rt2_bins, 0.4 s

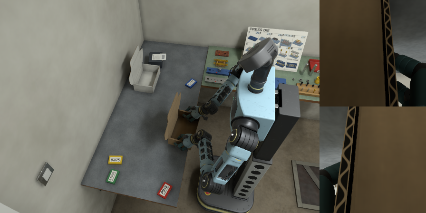R 379 -143 64, 72 -6 -70, 7 100 -1, 5, tips 19 -13 128, 19 8 126, -19 6 129, -19 -13 128. L 386 77 63, 70 -4 -72, 5 100 -1, 5, tips 19 12 128, 19 -9 126, -19 -8 129, -19 11 129. Base. Camera 212 830 1462, 21 -57 -79, -96 -26 -6

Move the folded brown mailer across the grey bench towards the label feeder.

0 131 127 126 128 128 128 255 128 128 128 128 128 128 128 128 128 128 128 128 131 126 127 128 129 128 255 128 128 128 128 128 128 128 128 128 128 128 128 192 84 109
